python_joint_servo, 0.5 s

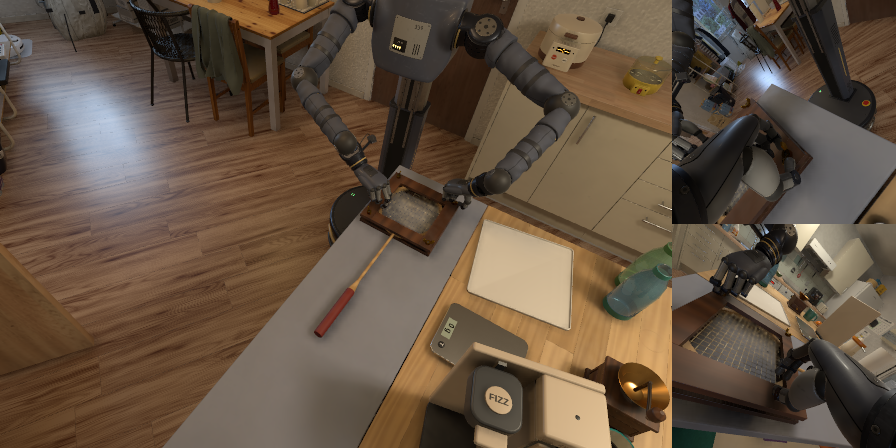R joints 54 12 -77 73 80 -30 -29, 545 138 53, 10 32 -94, 28 90 34, 14, tips 16 33 124, 24 62 125, 6 62 126, -10 40 66, -21 39 60. L joints 53 67 -78 87 116 -74 -107, 407 347 35, 1 -1 -100, 41 91 0, 7, tips 24 -31 107, 18 -63 109, 6 -43 68, -10 -40 60, -21 -40 54. Torso joints 835. Base. Camera 1412 365 967, -59 -26 -76, -47 88 7
right.servo_j([0.946, 0.212, -1.350, 1.267, 1.393, -0.520, -0.511])
right.gripper.move(0.014)
right.move_thumb(0.016, 0.033, 0.124)
right.move_index(0.024, 0.062, 0.125)
right.move_middle(0.006, 0.062, 0.126)
right.move_ring(-0.010, 0.040, 0.066)
right.move_little(-0.021, 0.039, 0.060)
left.servo_j([0.932, 1.172, -1.362, 1.520, 2.017, -1.287, -1.868])
left.gripper.move(0.007)
left.move_thumb(0.024, -0.031, 0.107)
left.move_index(0.018, -0.063, 0.109)
left.move_middle(0.006, -0.043, 0.068)
left.move_ring(-0.010, -0.040, 0.060)
left.move_little(-0.021, -0.040, 0.054)
torso.move(0.835)
base.move(0.000, 0.000, 0.000)

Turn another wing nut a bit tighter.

right.servo_j([0.929, 0.206, -1.353, 1.240, 1.412, -0.514, -0.551])
right.gripper.move(0.034)
right.move_thumb(0.013, 0.013, 0.126)
right.move_index(0.024, 0.062, 0.126)
left.servo_j([0.944, 1.151, -1.366, 1.502, 2.000, -1.333, -1.893])
left.gripper.move(0.000)
left.move_thumb(0.020, -0.035, 0.105)
left.move_index(0.019, -0.058, 0.106)
left.move_middle(0.006, -0.044, 0.064)
left.move_ring(-0.010, -0.041, 0.057)
left.move_little(-0.021, -0.041, 0.052)
